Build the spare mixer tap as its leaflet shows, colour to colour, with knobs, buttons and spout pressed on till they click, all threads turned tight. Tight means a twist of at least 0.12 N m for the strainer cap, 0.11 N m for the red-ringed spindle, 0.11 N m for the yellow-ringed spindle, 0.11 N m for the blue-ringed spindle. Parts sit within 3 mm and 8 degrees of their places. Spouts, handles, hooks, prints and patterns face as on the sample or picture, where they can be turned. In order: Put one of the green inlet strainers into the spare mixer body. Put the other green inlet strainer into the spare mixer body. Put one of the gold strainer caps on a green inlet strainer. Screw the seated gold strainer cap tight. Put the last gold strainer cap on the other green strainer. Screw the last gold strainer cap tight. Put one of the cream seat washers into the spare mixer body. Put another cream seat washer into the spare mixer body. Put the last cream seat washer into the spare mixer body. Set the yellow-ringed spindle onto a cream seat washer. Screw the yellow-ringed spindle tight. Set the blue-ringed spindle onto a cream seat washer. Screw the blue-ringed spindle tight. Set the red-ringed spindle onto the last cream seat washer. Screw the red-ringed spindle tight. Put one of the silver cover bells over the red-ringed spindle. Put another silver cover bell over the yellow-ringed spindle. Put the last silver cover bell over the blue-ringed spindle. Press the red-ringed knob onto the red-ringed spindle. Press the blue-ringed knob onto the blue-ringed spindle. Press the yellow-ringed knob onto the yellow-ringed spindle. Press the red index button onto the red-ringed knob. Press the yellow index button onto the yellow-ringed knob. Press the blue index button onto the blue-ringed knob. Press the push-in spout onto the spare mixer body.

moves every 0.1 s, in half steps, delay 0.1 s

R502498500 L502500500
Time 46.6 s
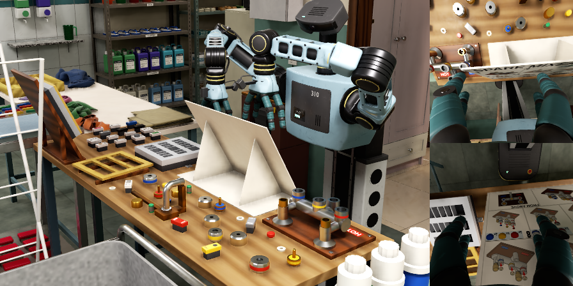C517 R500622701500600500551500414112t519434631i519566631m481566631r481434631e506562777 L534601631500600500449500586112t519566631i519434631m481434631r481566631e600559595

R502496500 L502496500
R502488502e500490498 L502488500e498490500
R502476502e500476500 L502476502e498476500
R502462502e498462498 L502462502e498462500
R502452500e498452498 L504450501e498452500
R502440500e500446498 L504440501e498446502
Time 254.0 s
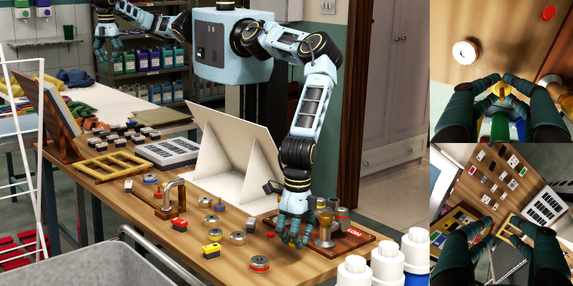C517 R400578768501600500597500475027t519478631i519522631m481522631r481478631e441555824 L546651543500600500563500578003t519510629i519491629m481488630r481512630e566550601

hold
Lt500491496i500516492m500517492r500483492
L503490510500502500500
L504478518500504500500
L510460533500508500500
L514444547500512500500
L520426562500516500500e554432543
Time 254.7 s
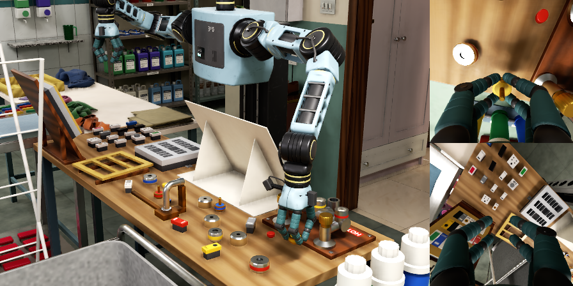C517 R400578768501600500597500475027t519478631i519522631m481522631r481478631e441555824 L546649544500600500564500577002t520509629i519491629m481489630r481512630e569547603

L524418574500518500500t499492497i500515493m500515493
L531422585500520500500
L540438592502520500500i500514493r500484493
L549462598502518502500
L560482601502514502500t499493497m500514494r500485493
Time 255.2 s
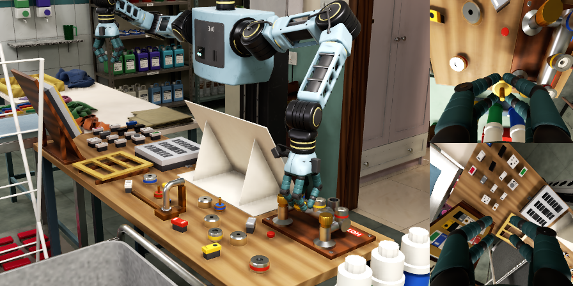C517 R400578768500600500597500475027t519478631i519522631m481522631r481478631e441555824 L552633560500600499574501567002t519509629i519491629m481489630r481512630e580530614

L563502599502510502500e528456563
L563514595502506500500i500513494m500513494r500486494e523468553
L553522580502504500500t499494497i500512494
L542524563m500513494
L527522539
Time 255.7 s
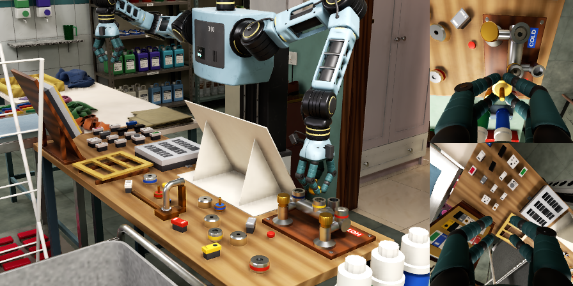C517 R400578768500600500597500475027t519478631i519522631m481522631r481478631e441555824 L564633581500600499579501561002t519510629i519491629m481489630r481512630e586520627

L515518522
L505512509t499492497i500514493m500514493r500485493
Lm500515493r500484493
hold
hold
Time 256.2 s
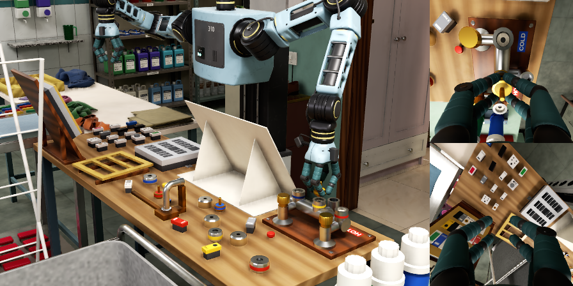C517 R400578768500600500597500475027t519478631i519522631m481522631r481478631e441555824 L568636586500600500579500561002t519510629i519491629m481489630r481512630e586520628

Lm500514493
hold
hold
Lt499493497i500513494m500513494r500485493
hold
L500500500
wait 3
L500502500
L500506500
L500512500
L500516500
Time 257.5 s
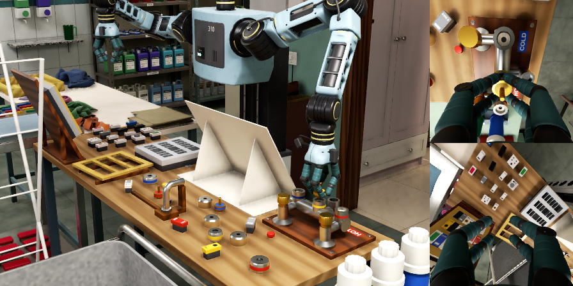C517 R400578768500600500597500475027t519478631i519522631m481522631r481478631e441555824 L567637586500600500579500561002t519510629i519491629m481489630r481512630e586520627

L500514500
L500510500
hold
hold
hold
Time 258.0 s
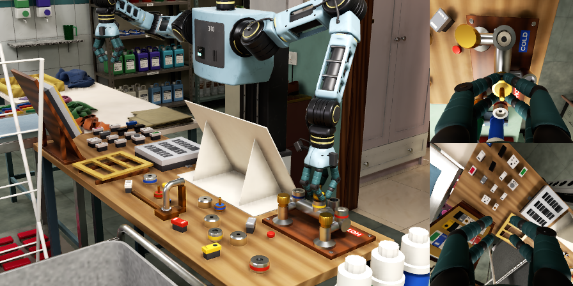C517 R400578768500600500597500475027t519478631i519522631m481522631r481478631e441555824 L567639586500600500579500561003t519510629i519491629m481489630r481512630e586522625

L500502500500548500500e509510507
L500502500500598500500
L500502500500636500500
L500502500502646500500e516516512
L500502500502648500500
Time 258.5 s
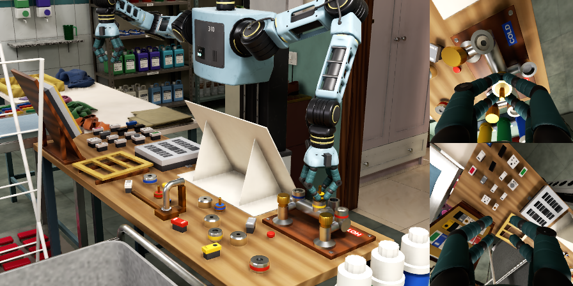C517 R400578768500600500597499475027t519478631i519522631m481522631r481478631e441555824 L567639586500600499599500511003t519510629i519491629m481489630r481512630e587523627

L500502498500648500500
L500502498500650500500e511514511
L500502498500650500500
L500502498500650500500
L500502498500648500500e509512507
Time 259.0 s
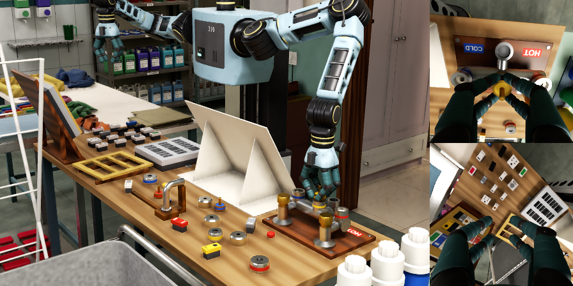C517 R400578768500600500597500475027t519478631i519522631m481522631r481478631e441555824 L568639586500600500564500423003t519510629i519491629m481489630r481512630e590526629

L498502498500648500500
L498502498500648498500e509512507
L498502498500650500500
L498502498500650500500
L498502498500648500500e507506507
